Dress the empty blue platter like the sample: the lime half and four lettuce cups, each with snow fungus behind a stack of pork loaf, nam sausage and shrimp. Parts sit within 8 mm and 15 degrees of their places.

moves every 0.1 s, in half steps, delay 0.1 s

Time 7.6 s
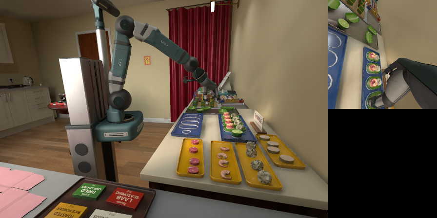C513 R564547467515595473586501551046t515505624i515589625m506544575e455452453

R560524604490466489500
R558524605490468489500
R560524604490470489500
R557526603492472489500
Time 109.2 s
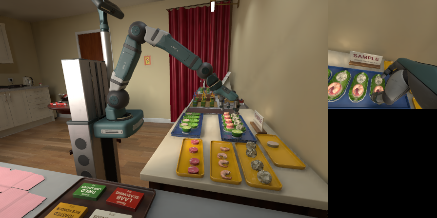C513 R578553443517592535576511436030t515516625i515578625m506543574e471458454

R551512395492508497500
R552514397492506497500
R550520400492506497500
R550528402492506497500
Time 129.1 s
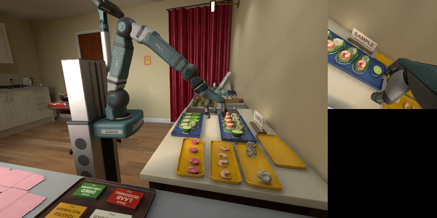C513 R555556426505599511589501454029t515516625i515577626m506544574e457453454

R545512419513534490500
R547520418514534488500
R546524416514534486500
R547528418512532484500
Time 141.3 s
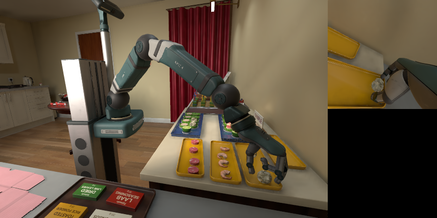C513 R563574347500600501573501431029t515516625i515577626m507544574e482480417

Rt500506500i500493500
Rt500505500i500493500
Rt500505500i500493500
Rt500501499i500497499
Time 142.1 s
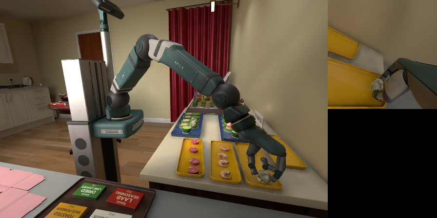C513 R563574347500600500573500431018t515522625i515567625m507544573e482480417

Rm500500497
hold
hold
R500484500
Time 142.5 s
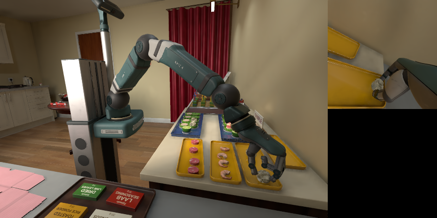C513 R563574347500600501573501431017t515523624i515567626m507544569e482480417

R500470500
R500474500
hold
hold
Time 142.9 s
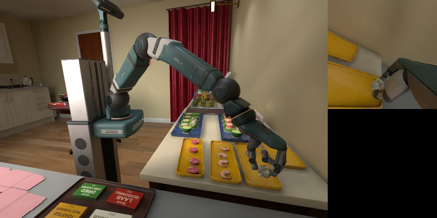C513 R563570347500600500573500431017t515523624i515567626m507544569e481478418

hold
R497488519498496500500
R496478541498494500500
R494470572500492500500
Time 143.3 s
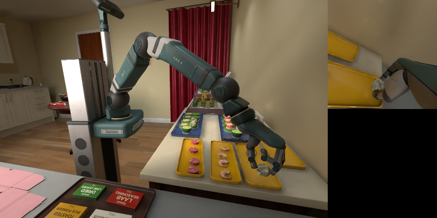C513 R562569349500600500574500433017t515523624i515567626m507544569e481477418

R493474592500490500500
R493478606500486500500
R492480612500486500500
R493482616502484502500
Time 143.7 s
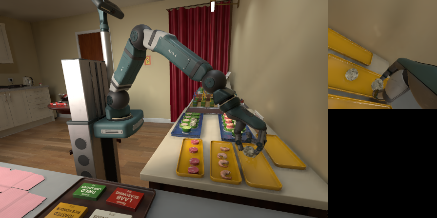C513 R561563367500600499579499439017t515523624i515567626m507544569e476468428

R493484616502484502500
R495484618500482500500
R495484618500482500500
R493486618502480502500
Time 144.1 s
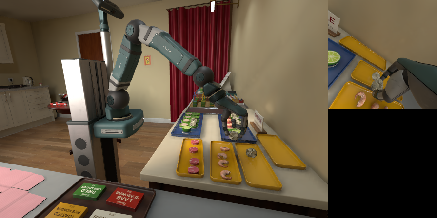C513 R558560391501600499586499449017t515523624i515567626m507544569e469460439

R493488618502480502500
R495490620500478502500
R495490620500478500500
R495494620502476500500
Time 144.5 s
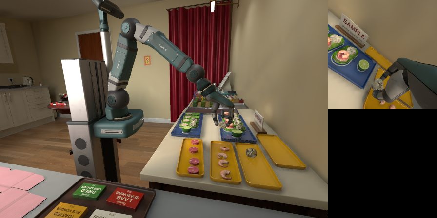C513 R556558414500600499593500462017t515523624i515567626m507544569e462455449

R494496622502476500500
R496500622502474502500
R496502622502474502500
R496502622502474500500
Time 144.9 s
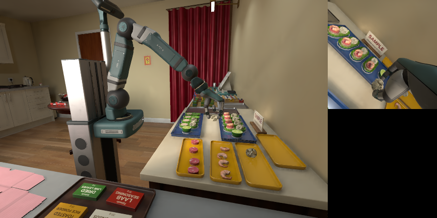C513 R555557437500600499598500479017t515523624i515567626m507544569e456453455

R494504622502472500500
R494506622500472500500
R494508624502472500500
R494508624502472500500
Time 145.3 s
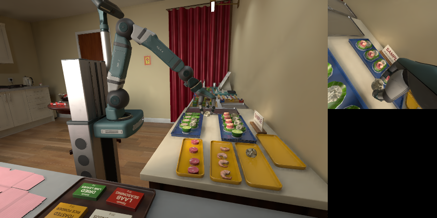C513 R553558460500600499600500498017t515523624i515567626m507544569e454452460

R492508624502472502500
R492510624500472502500
R492512624500472500500
R491512621502472500500
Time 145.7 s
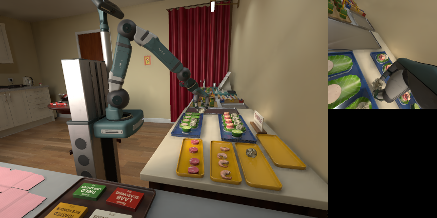C513 R551560484500600499598500517017t515523624i515567626m507544569e455452463

R492512614502474500500
R495518602502478500500
R495526588502482500500
R495534563502488500500
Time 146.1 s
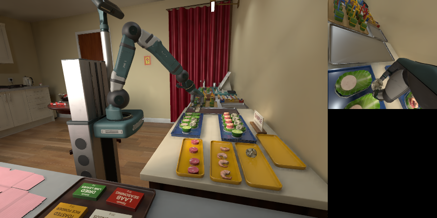C513 R549564506500600499594500535017t515523624i515567626m507544569e460454470

R496538543500492500500
R497532523
R497524510500498500500
R499514504
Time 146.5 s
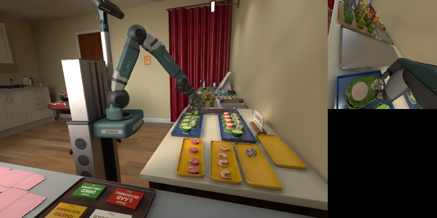C513 R549570512500600500592500539017t515523624i515567626m507544569e464456473

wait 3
Rt500504499i501496499
Rt500501500i500499500
Rt500499500i500501500
Rt500497500i500503500
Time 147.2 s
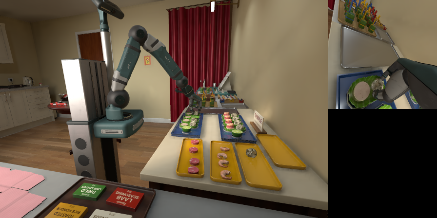C513 R549571512500600500592500539018t515523625i515568626m507544569e466457473

hold
hold
Rt500502500i500502500m500500502
R500498500i500501500m500499503
Rm500499503
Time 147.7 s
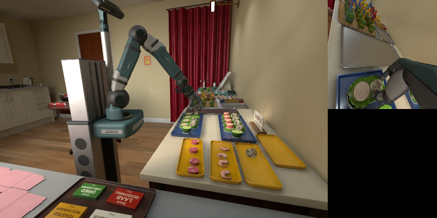C513 R549571512500600500592500539021t515521624i515571626m507544570e466457473

R500494500m499500502
R500492498m499500502
hold
Rm500501502
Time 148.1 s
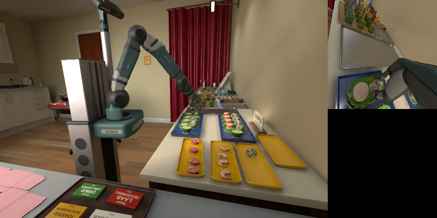C513 R549570512500600500592500539020t515523625i515571626m506543572e465456473

hold
hold
R500490500t500494500i500506500
R501476494500502500500
R504460475500506500500
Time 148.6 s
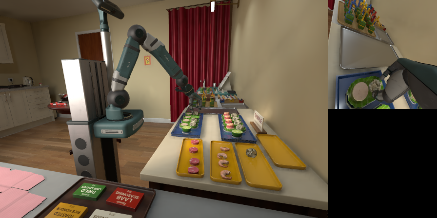C513 R549569512500600500592500539024t515520625i515574626m506544574e464456473

R507450450500512500500
R513456421500518500500
R516470401500524500500
R518480390500526500500
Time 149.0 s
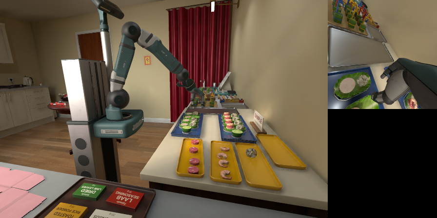C513 R551560501500600500596500530029t515517624i515577626m506544574e458454468

R518484386500526500500
R519486384498526500500
R519488382498526500500
R519488382498526500500
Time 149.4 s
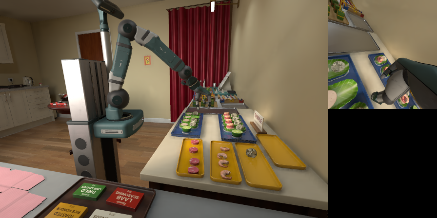C513 R554557479500600500599500511029t515517624i515577626m506544574e455453464

R519488382500526500500
R519490382500526500500
R519492380498526500500
R517496380498524500500
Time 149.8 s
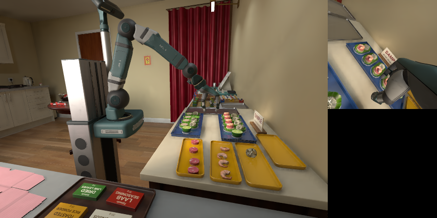C513 R558555457500600500600500493029t515517624i515577626m506544574e456453460

R517498380498524498500
R517500380500524498500
R519502380500524500500
R519508382500522500500
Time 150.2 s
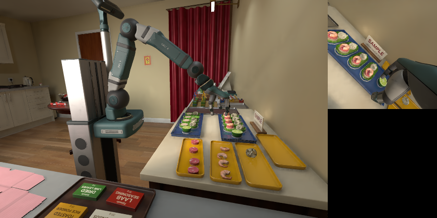C513 R562554434500600500597500476029t515517624i515577626m506544574e460454455

R517512382498520500500
R515516383498520500500
R515520383498520500500
R516524385500520498500
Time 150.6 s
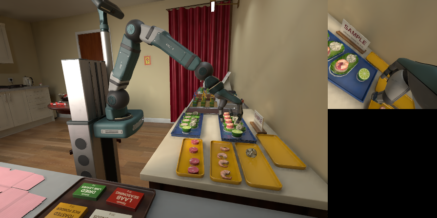C513 R566557411499600500592501462029t515517624i515577626m506544574e467457448

R516524387498518498500
R515526393498516498500
R514528403498514500500
R511532422500510500500
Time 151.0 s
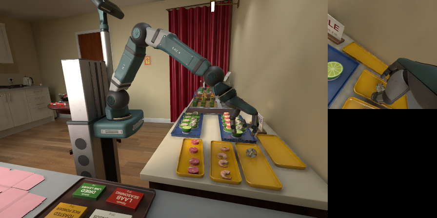C513 R570562387500600500586500450029t515517624i515577626m506544574e477465436

R506530443500508500500
R502520469
R500506488
hold
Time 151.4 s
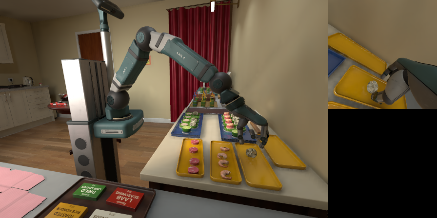C513 R571567380499600501585501447029t515517624i515577626m506544574e480469432

hold
R500512500
R500522500
R500530500
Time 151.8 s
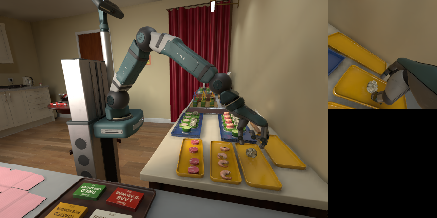C513 R571568379500600500585500447029t515517624i515577626m506544574e481469432

R500528500
R500522500
R500516500
R500510500
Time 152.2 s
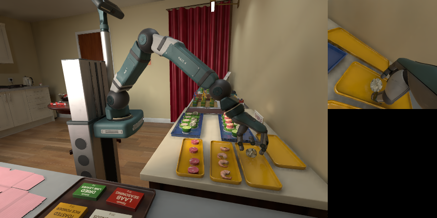C513 R571573379500600500585500447029t515517624i515577626m506544574e483471431

hold
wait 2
Rt500507500i500494500
hold
Ri500494500
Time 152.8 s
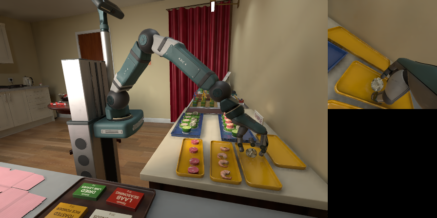C513 R571574379500600500585500447027t515518625i515576626m506544574e483472431

Rt500505500i500493500
Rt500504500i500493500
Rt500504500i500493500
Rt500502499i500496499
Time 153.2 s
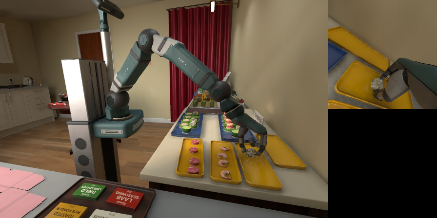C513 R571574379500600500585500447017t515525625i515569626m506544574e483472431

Rt501504499i501495498m500500498
Rm500500497
Rt501507499i501494499m500500497
Rm500500497
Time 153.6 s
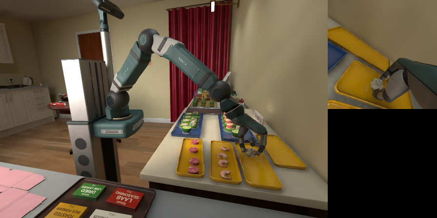C513 R571574379500600500585500447016t515524624i515567625m506544573e483472431

hold
hold
R500484500t500505499m500500498
R500472500
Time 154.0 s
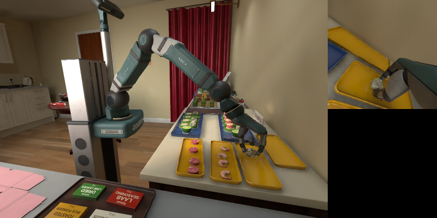C513 R571574379500600500585500447016t515525625i515567626m506544570e483472431

R500474500
hold
hold
hold
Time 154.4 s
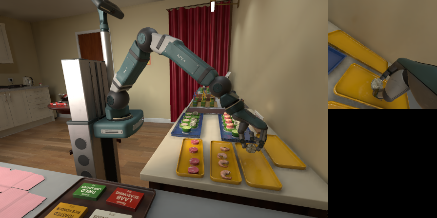C513 R571570379500600500585500447016t515525625i515567626m506544568e482470431

R494486517500498500500
R491470538500494500500
R485456565500490498500
R480454586500488500500
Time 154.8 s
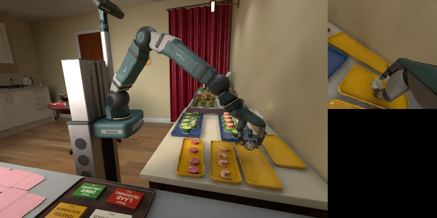C513 R570567383500600500585500448016t515525625i515567626m506544568e480468434

R476454600500486500500
R475454607500484500500
R475456609500482500500
R476464613502482502500
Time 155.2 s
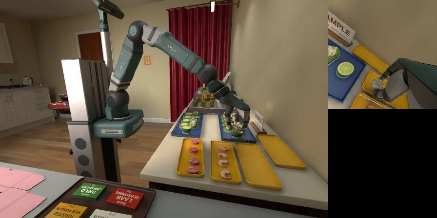C513 R565558401501600499590499457016t515525625i515567626m506544568e470459444

R477476617502480502500
R477486619502478502500
R475496621500478502500
R475502621502476502500
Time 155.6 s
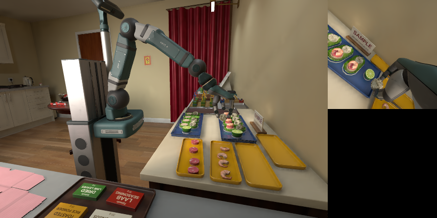C513 R560552424500600499595499470016t515525625i515567626m506544568e459454453

R475506621502476500500
R475508621502474500500
R475512623500472500500
R475514623500472502500
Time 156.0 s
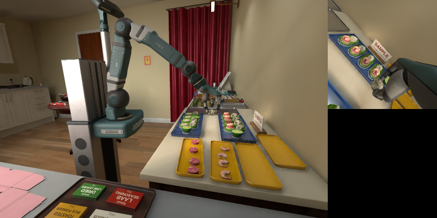C513 R554553447500600499599499486016t515525625i515567626m506544568e452452458

R473518623502472502500
R473520623502472500500
R475524619502472500500
R476528615502472502500
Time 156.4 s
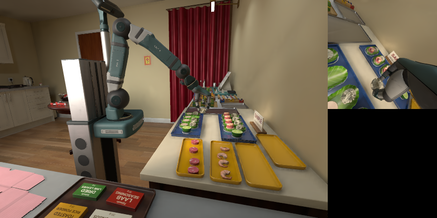C513 R548557473501600499600499508016t515525625i515567626m506544568e449451462

R478536600502476502500
R482542583502480500500
R487546561502486500500
R492544540500490500500
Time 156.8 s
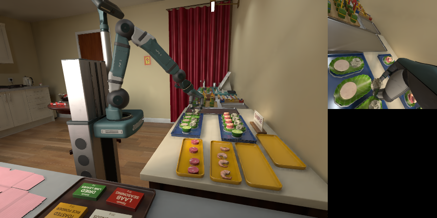C513 R544563489500600499597500523016t515525625i515567626m506544568e453452465

R495536523
R497528510
hold
hold
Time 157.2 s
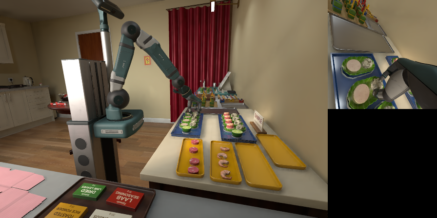C513 R543571494500600500596500527016t515525625i515567626m506544568e458454467

R500500502
hold
R500500500t500504499i500496499
Rt500501500i500499500
Rt500499500i500501500
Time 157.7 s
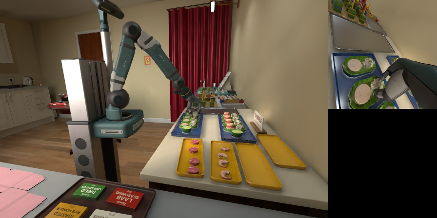C513 R543571494500600500596500527016t515525625i515567626m506544568e459454467

Rt500497500i500503500
Rt500498500
hold
Rt500501500i500501500m500500502
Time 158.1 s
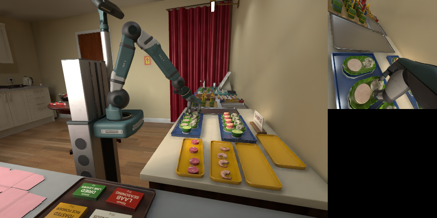C513 R543571494500600500596500527020t515522625i515570626m506544568e459454467

R500498500m500499503
Rm500499504
R500494500i500499500m500499503
R500494500m500500502
R500494500m500500502
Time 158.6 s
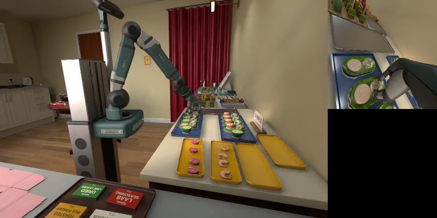C513 R543571494500600500596500527019t515523625i515571626m506543572e458454467

Rm500501502
hold
hold
R500490498t500494500i500507500
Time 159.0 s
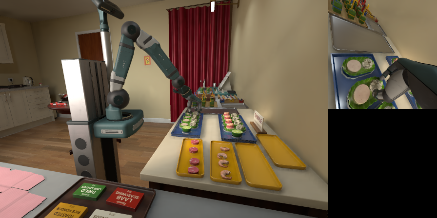C513 R543570494500600500596500527018t515523625i515570626m506544574e458454467

R499476494500502500500
R494460475502508500500
R489450451502516502500
R483458422502524502500
